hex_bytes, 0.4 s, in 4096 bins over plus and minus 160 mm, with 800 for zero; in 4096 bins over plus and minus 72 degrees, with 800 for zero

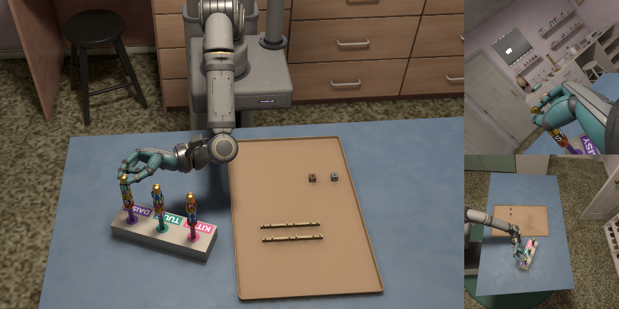R -217 837 753, -59 5 -81, -81 0 59, 3, tips 13 29 104, 14 51 105, 6 37 54. Base. Camera 1852, 0 71 70, 100 0 0

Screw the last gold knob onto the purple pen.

80F82080DB468077D3EF87E078681F7E787381F8007F280D800800800
